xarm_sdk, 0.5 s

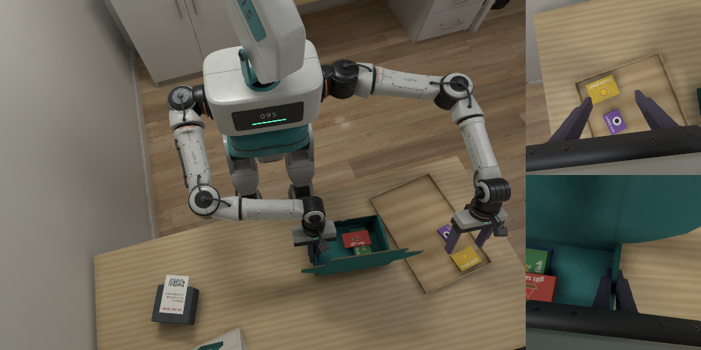R 495 84 36, 33 0 -94, 0 -100 0, 9. L 539 547 87, 34 1 -94, 5 -100 1, 88. Base. Camera 709 -34 1174, -43 -1 -90, 14 99 -7
right.set_servo_cartesian([495.2, 83.6, 35.7, -179.7, -19.4, 0.0])
right.set_gripper_position(58)
left.set_servo_cartesian([538.9, 547.4, 86.8, 179.6, -19.7, 3.0])
left.set_gripper_position(583)
base.move(0.0, 0.0, 0.0)

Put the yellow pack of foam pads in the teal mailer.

right.set_servo_cartesian([495.7, 82.8, 33.1, -179.7, -20.0, -0.2])
right.set_gripper_position(3)
left.set_servo_cartesian([568.9, 576.0, 74.3, 180.1, -20.1, 16.7])
base.move(-0.1, -0.1, 0.0)
